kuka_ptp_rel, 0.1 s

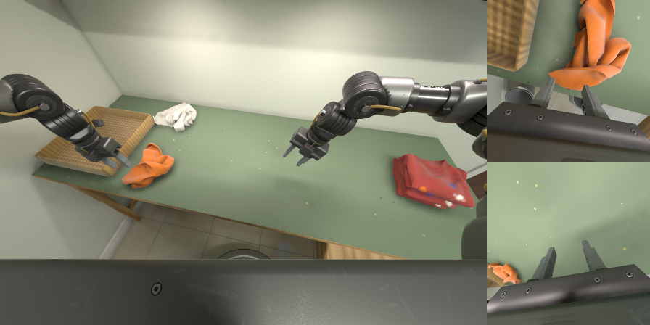R joints 95 41 -101 116 -63 0 14, 489 -183 897, 8 31 -95, -47 -83 -31, 50. L joints 111 62 -127 100 -67 13 -56, 470 463 881, -1 -13 -99, -5 -99 13, 53. Torso joints 696. Base. Head 0 54. Camera 123 0 1382, 58 0 -81, 0 -100 0

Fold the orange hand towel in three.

R: PTP_REL {A1 -0.03, A2 0.01, A3 -0.01, A4 -0.10, A5 0.03, A6 0.03, A7 -0.10}
L: PTP_REL {A1 -2.24, A2 0.74, A3 1.71, A4 -0.73, A5 -0.47, A6 -1.12, A7 -1.10}
